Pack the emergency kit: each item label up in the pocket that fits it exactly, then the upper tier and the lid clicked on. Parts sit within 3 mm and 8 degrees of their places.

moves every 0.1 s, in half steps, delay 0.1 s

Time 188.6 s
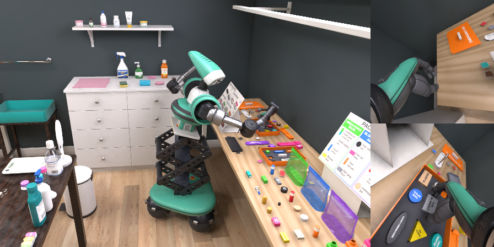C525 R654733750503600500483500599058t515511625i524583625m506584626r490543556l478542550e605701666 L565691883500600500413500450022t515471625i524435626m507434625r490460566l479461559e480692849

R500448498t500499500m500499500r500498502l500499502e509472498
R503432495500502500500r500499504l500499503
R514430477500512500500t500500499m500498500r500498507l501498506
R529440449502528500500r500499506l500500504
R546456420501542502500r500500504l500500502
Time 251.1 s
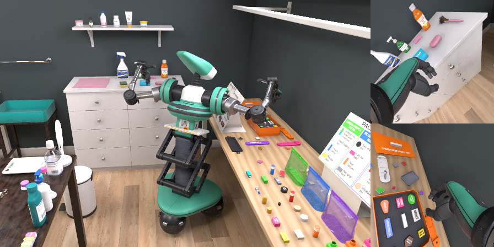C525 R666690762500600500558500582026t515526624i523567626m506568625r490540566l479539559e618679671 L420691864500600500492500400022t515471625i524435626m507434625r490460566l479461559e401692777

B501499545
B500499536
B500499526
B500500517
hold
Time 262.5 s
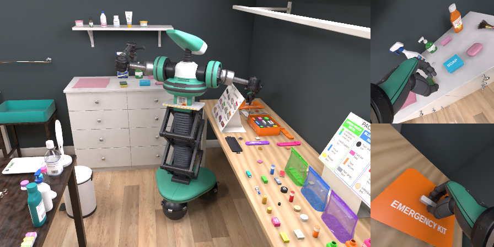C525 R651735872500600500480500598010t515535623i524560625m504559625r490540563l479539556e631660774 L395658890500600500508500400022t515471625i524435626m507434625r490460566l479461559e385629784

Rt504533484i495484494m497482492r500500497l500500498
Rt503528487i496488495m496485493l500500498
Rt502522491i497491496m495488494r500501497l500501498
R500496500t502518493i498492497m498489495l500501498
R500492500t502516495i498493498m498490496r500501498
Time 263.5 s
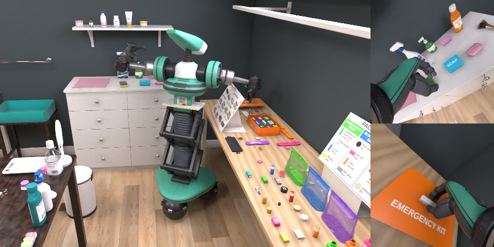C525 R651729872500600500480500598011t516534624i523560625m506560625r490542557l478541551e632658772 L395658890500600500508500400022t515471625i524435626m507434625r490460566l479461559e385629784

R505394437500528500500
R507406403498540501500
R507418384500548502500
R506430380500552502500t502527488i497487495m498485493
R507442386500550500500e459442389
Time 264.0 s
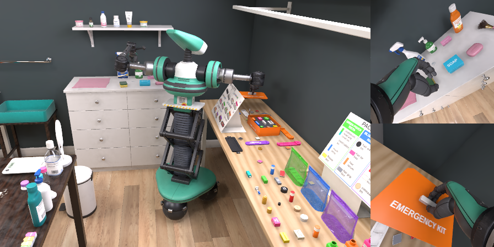C525 R653703854500600500506500600010t516534624i524560625m507559625r490543556l478542551e632643750 L395658890500600500508500400022t515471625i524435626m507434625r490460566l479461559e385629784

R505452402498542501500t502525490i498488496m498486494
R505462421498534501500
R504470439498526501500
R504480458500520502500t501524491i498488496m499487494
R502488476500512500500t501522491i498490496m499488494
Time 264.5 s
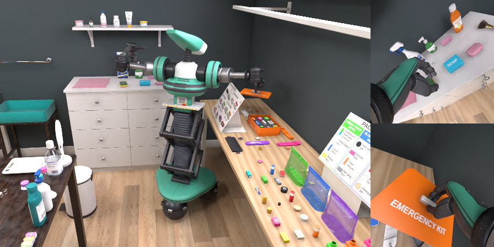C525 R654692831500600500539500592010t516534624i524560625m506559625r490543556l478542551e622631728 L394658890500600500508500400022t515471625i524435626m507434625r490460566l479461559e385630784

Rt501521493m499489495
R500498498t501519493i498491497m500490495
hold
hold
B500500499
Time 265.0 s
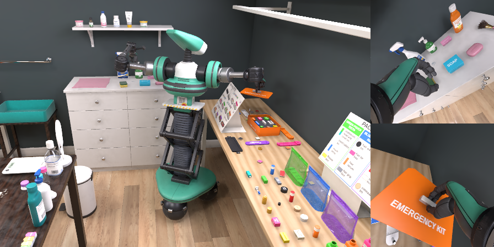C525 R654690828500600500544500590011t516534624i524560625m506559625r490543556l478542551e620630726 L395658890500600500508500400022t515471625i524435626m507434625r490460566l479461559e385630784

Rt501520493m499489495 B496498491
B488495475
B479492457
B472490443
B468488434
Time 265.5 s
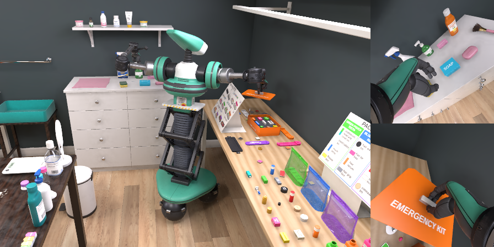C525 R657690819500600499548500588011t516534624i524560625m506559625r490543556l478542551e617630714 L400659893501600500503500400022t515471625i524435626m507434625r490460566l479461559e386630787

B466488429
B467488430
R497498503 B470489438
Rt500519493 B476491451
B484494467
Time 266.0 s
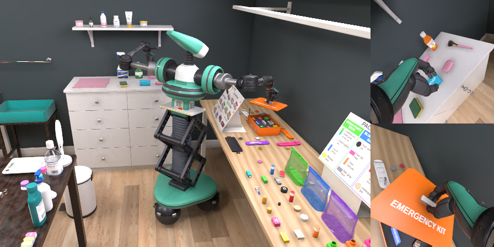C525 R662690760500600500568500573011t515534624i524560625m506559625r490543556l478542551e599630672 L432658895500600500478500402022t515471625i524435626m507434625r490460566l479461559e392630797

hold
hold
hold
hold
hold
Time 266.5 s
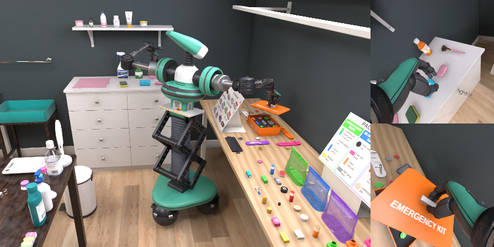C525 R661690747500600500573500569011t515534624i524560625m506559625r490543556l478542551e593630663 L439658895500600500472500404022t515471625i524435626m507434625r490460566l479461559e394630799

R499500494500502500500
R500510490500510500500
R502524482500520500500
R504542466500534500500
R505554452500546500500
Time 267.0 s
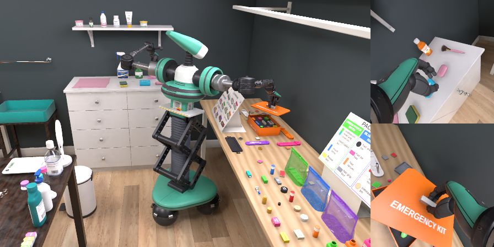C525 R661693745500600500577500564011t515534624i524560625m506559625r490543556l478542551e593629662 L439658895500600500472500404022t515471625i524435626m507434625r490460566l479461559e394630799

R506560448500550500500
R508558449500548500500
R506550458500542500500
R504540466498534500500
R502528476498526500500
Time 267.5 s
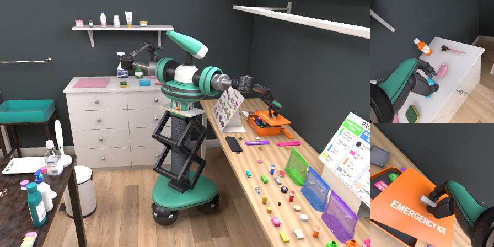C525 R663707733500600501596500529011t515534624i524560625m506559625r490543556l478542551e591628662 L439658895500600500473500404022t515471625i524435626m507434625r490460566l479461559e394630799

R502518484500516498500
R500508492500508500500
hold
hold
hold
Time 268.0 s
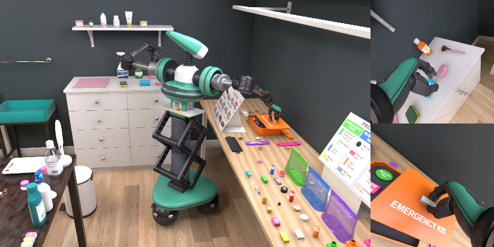C525 R664711730500600500599500517011t515534624i524560625m506559625r490543556l478542551e592628662 L439658895500600500473500404022t515471625i524435626m507434625r490460566l479461559e394630799

R496500509
R491500520
R485500537
R481500547500498498500
R477500552
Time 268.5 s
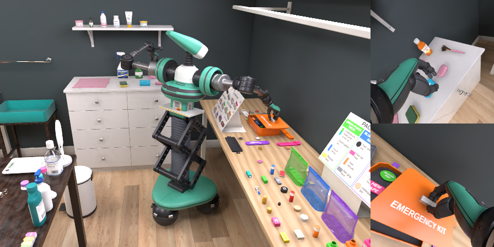C525 R662712733500600500599500517011t515534624i524560625m506559625r490543556l478542551e594630663 L439658895500600500472500404022t515471625i524435626m507434625r490460566l479461559e394630799

R477502552500496500500
R480502551
R481502543
R485504537
R487508530500498500500
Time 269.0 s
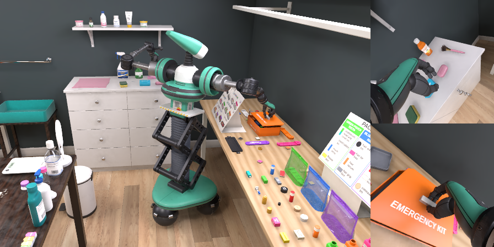C525 R657712746500600500598500519011t515534624i524560625m506559625r490543556l478542551e600633667 L439658895500600500473500404022t515471625i524435626m507434625r490460566l479461559e394630799

R491512520
R494516509
R498516501
R500510500
R500504500
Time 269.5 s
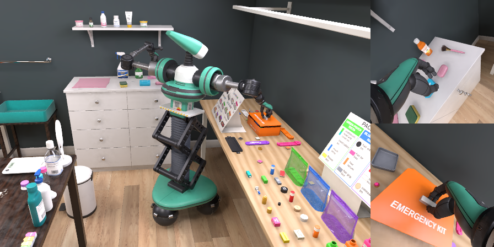C525 R655716750500600500598500520011t515534624i524560625m506559625r490543556l478542551e603636670 L439658895500600500472500404022t515471625i524435626m507434625r490460566l479461559e394630799

hold
hold
hold
R500500500
R500504500
R500506500
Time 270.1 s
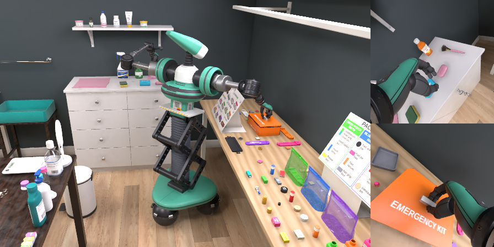C525 R655716750500600500598500520011t515534624i524560625m506559625r490543556l478542551e603636670 L439658895500600500473500404022t515471625i524435626m507434625r490460566l479461559e394630799

R500508500
R500508500t499519493i499492497
R500508500
hold
R498502500
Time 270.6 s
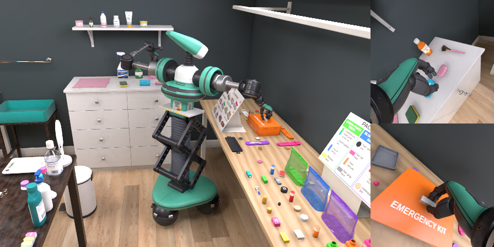C525 R655719750500600500598500519011t515534624i524560625m506559625r490543556l478542551e604636671 L439658895500600500473500404022t515471625i524435626m507434625r490460566l479461559e394630799

hold
Rt500520492i498491497m499488494
R500500500
hold
Rt500523491i499490497m500487494
R500502498t501525490i499489496m500486493
R500504498t501526489
R500508500t501525490
R500514500t500524490i498490496m499487494
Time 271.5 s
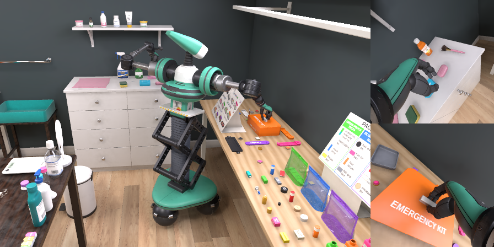C525 R655719750500600501598500519010t515534624i524559625m507559625r490543556l478542551e604636671 L439658895501600500473500404022t515471625i524435626m507434625r490460566l479461559e394630799

R500518500
R500524500
R500528498
R500530498t503527489i497487495
R499532498t504529488i497486495m499486493
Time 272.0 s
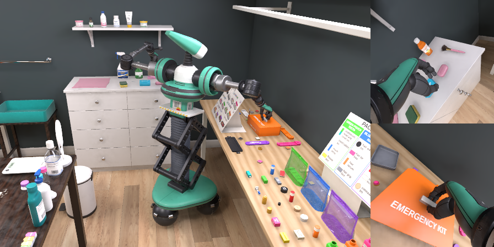C525 R655719751501600501598499520010t515534624i524559625m506559625r490543556l478542551e604637671 L438658895501600500472500404022t515471625i524435626m507434625r490460566l479461559e394629799

Rt504530487m499485493
R500534498
hold
R500532498
R500526498
R500518498t504528488m499486493
R499510498
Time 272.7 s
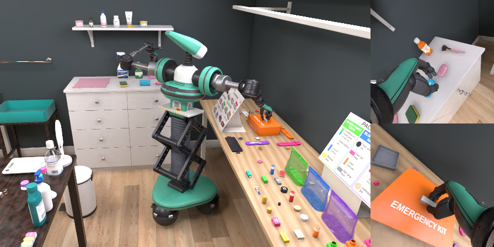C525 R655719751501600501598499520010t515534624i523559625m507559625r490543556l478542551e604637671 L438658895501600500472500404022t515471625i524435626m507434625r490460566l479461559e394630799

R499502498
R498496500
R500492500t503527489i498487495m498487494
R500488500e497506497
Rt502525490i498488495
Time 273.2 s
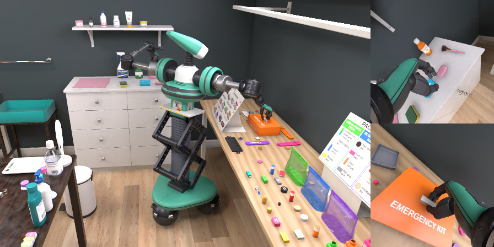C525 R655719750500600500598500520010t516534624i523559625m507559625r490543556l478542551e604636671 L439658895500600500473500404022t515471625i524435626m507434625r490460566l479461559e394630799

Rt502524490
Rt502523491i499489496m499488494
Rt501522492m499489495
hold
Ri498490496
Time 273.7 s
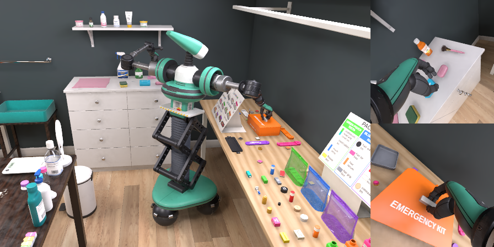C525 R655719750500600500598500520011t515534624i524559625m507559625r490543556l478542551e604637670 L439658895500600500473500404022t515471625i524435626m507434625r490460566l479461559e394630799

Rt501520493i498491497
Rt501518493i498492497m499490495
R498496500t501518494
R498498500t501517494m499491496
R498502500t501519493i498491497m499490495
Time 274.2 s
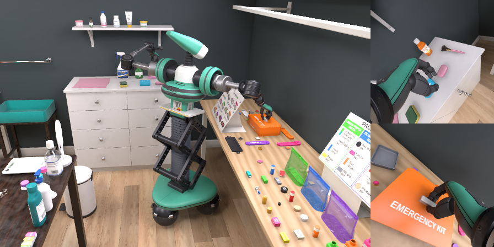C525 R655719750500600500598500520011t515534624i524560625m507559625r490543556l478542551e604637670 L439658895500600500473500404022t515471625i524435626m507434625r490460566l479461559e394630799

R498502501
hold
Rt502522492i499490497m499489495
R500500500t502523491i499489496m499488494
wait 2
Rt501512496i499495498m500494497
Rt500501500i499500500m500500501
Rt500499500i500501500m500501500
Rt500499500i500502500m500502500
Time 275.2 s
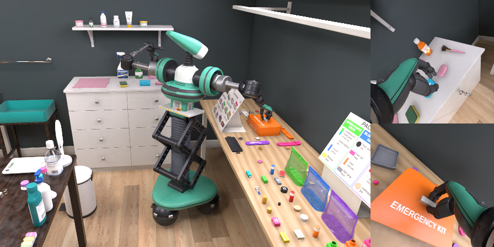C525 R655719750500600500598500520014t515532625i523561625m506560626r490543556l478542551e604637671 L439658895500600500473500404022t515471625i524435626m507434625r490460566l479461559e394630799

Rt500498500i500502500m500502500
Rt500498500i500503500m500503500
Rt500493500i500506500m500507500r500500503l500499503
Rt500494500r500499504
Rt500496500i500504500r500498507l501498506
hold
Rr500500504l500500503
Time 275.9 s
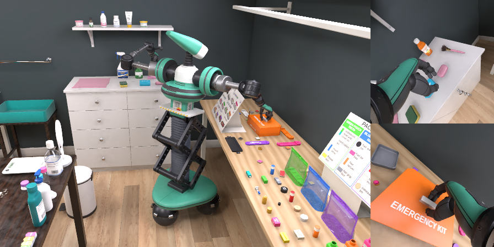C525 R655719750500600500598500520028t514525624i524568625m506568625r490541560l478540554e604637671 L439658895500600500473500404022t515471625i524435626m507434625r490460566l479461559e394630799

Rr500500502l500500502
R500490500r500500502l500500502
R500470500
R499446496r500500502
R499428487
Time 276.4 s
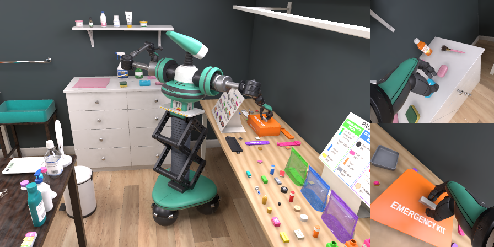C525 R655717750500600501598500520028t514525624i524568625m506568625r490541565l478539559e603637670 L439658895500600500473500404022t515471625i524435626m507434625r490460566l479461559e394630799

R496420466
R494422431
R493430402e401456441
R491442385
R491452383
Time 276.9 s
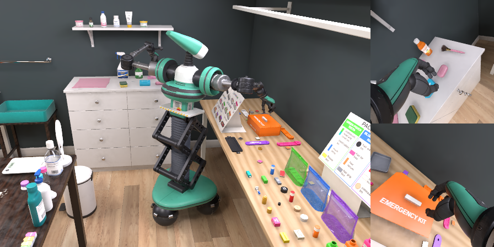C525 R654699738501600500598499520028t514525624i524568625m506568625r490541566l479539559e589628660 L439658895500600500472500404022t515471625i524435626m507434625r490460566l479461559e394630799

R491462391
R493468408
R493474424e433490488
R495480443
R497486460
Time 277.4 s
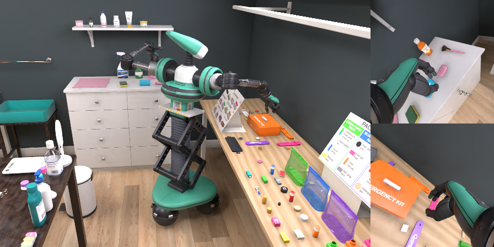C525 R652689712501600500598499520028t514525624i524568625m506568625r490541566l479539559e564621653 L439658895500600500473500404022t515471625i524435626m507434625r490460566l479461559e394630799

R499492477
hold
hold
hold
hold
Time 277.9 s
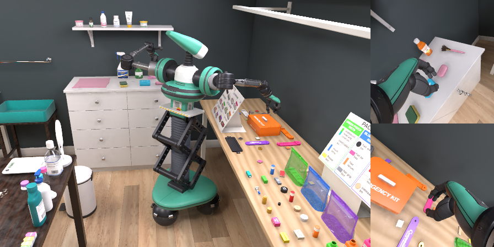C525 R651687707500600500598500520028t514525624i524568625m506568625r490541566l479539559e560621652 L439658895500600500473500404022t515471625i524435626m507434625r490460566l479461559e394630799

hold
hold
hold
hold
hold
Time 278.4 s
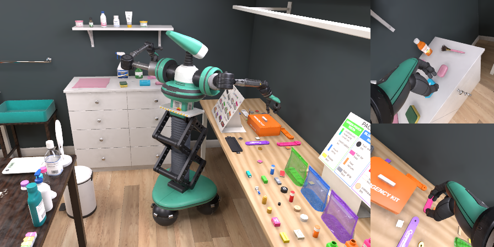C525 R651687707500600500598500520028t514525624i524568625m506568625r490541566l479539559e560621652 L439658895500600500472500404022t515471625i524435626m507434625r490460566l479461559e394630799

hold
